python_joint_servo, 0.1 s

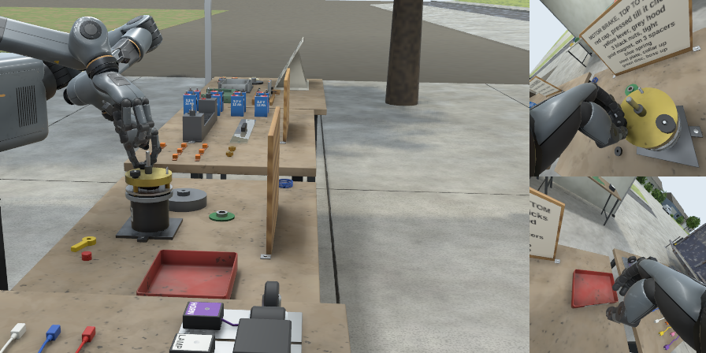R joints 127 68 -120 100 89 -57 71, 672 -224 291, 1 0 -100, 97 -25 0, 33, tips 17 22 123, 26 71 125, 6 72 125, -13 41 67. L joints 108 43 -95 116 84 -98 146, 516 31 164, 0 -1 -100, -59 -81 1, 16, tips 17 -29 123, 25 -63 125, 6 -61 124, -13 -42 57. Torso joints 542. Base. Camera 1489 -1343 591, -40 87 -27, 91 42 1
right.servo_j([2.218, 1.190, -2.097, 1.752, 1.550, -0.996, 1.232])
right.gripper.move(0.033)
right.move_thumb(0.017, 0.022, 0.123)
right.move_index(0.026, 0.071, 0.125)
right.move_middle(0.006, 0.072, 0.125)
right.move_ring(-0.013, 0.041, 0.067)
left.servo_j([1.884, 0.749, -1.663, 2.033, 1.472, -1.710, 2.546])
left.gripper.move(0.016)
left.move_thumb(0.017, -0.029, 0.123)
left.move_index(0.025, -0.063, 0.125)
left.move_middle(0.006, -0.061, 0.124)
left.move_ring(-0.013, -0.042, 0.057)
torso.move(0.542)
base.move(0.000, 0.000, 0.000)

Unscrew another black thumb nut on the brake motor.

right.servo_j([2.220, 1.190, -2.096, 1.753, 1.552, -0.998, 1.231])
right.move_thumb(0.017, 0.022, 0.124)
right.move_index(0.025, 0.071, 0.125)
right.move_middle(0.006, 0.071, 0.125)
right.move_ring(-0.013, 0.041, 0.066)
left.servo_j([1.909, 0.689, -1.670, 1.948, 1.592, -1.763, 2.677])
left.gripper.move(0.000)
left.move_thumb(0.021, -0.058, 0.112)
left.move_index(0.023, -0.045, 0.118)
left.move_middle(0.006, -0.048, 0.118)
left.move_ring(-0.013, -0.042, 0.056)
